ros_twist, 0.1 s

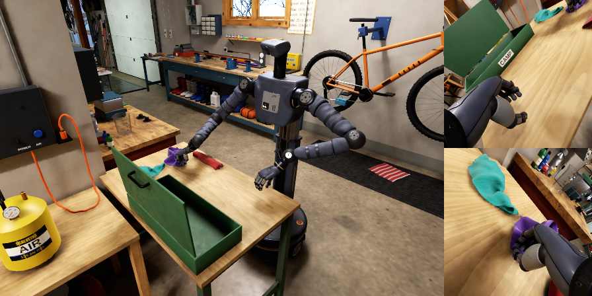R 549 -358 13, 2 -5 -100, 42 -90 5, 0, tips 16 46 119, 21 60 124, 4 62 123, -13 61 121, -27 62 109. L 421 214 67, 11 -10 -99, -88 46 -14, 36, tips 14 -21 125, 21 -72 125, 4 -72 125, -13 -73 121, -27 -75 109. Base. Camera 1371 953 926, -59 -66 -46, -74 68 -2

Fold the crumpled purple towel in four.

right_twist: {linear: {x: 0.001, y: -0.006, z: -0.004}, angular: {x: 0.00, y: 0.00, z: 0.00}}
right_gripper: {position: 0.000}
right_thumb: {thumb_x: -0.001, thumb_y: 0.009, thumb_z: -0.003}
right_index: {index_x: 0.002, index_y: -0.010, index_z: -0.003}
right_middle: {middle_x: -0.001, middle_y: -0.014, middle_z: 0.002}
right_ring: {ring_x: 0.000, ring_y: 0.000, ring_z: 0.000}
right_little: {little_x: 0.000, little_y: 0.000, little_z: 0.000}
left_twist: {linear: {x: 0.000, y: 0.000, z: 0.000}, angular: {x: 0.00, y: 0.00, z: 0.00}}
left_gripper: {position: 0.036}
left_thumb: {thumb_x: 0.000, thumb_y: 0.000, thumb_z: 0.000}
left_index: {index_x: 0.000, index_y: 0.000, index_z: 0.000}
left_middle: {middle_x: 0.000, middle_y: 0.000, middle_z: 0.000}
left_ring: {ring_x: 0.000, ring_y: 0.000, ring_z: 0.000}
left_little: {little_x: 0.000, little_y: 0.000, little_z: 0.000}
cmd_vel: {linear: {x: 0.000, y: 0.000}, angular: {z: 0.00}}
